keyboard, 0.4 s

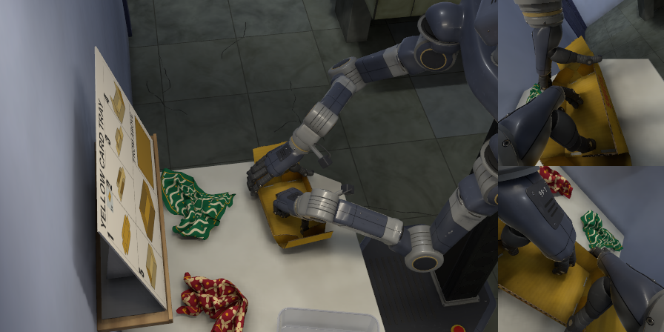R 106 1451 1076, 7 100 2, -95 8 -32, 96, tips 16 -37 106, 21 131 106, 4 130 109, -13 130 106, -30 124 85. L 135 1468 983, -1 100 0, 52 1 -86, 72, tips 14 0 124, 23 -88 125, 5 -86 125, -10 -41 65, -22 -39 59. Base. Camera 1484, 1 79 62, 100 -1 0

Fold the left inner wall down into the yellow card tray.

R> d10 r8 w3 k1 j4 thumb -1 2 1 index 0 -2 1 middle 0 -1 0 L> x2
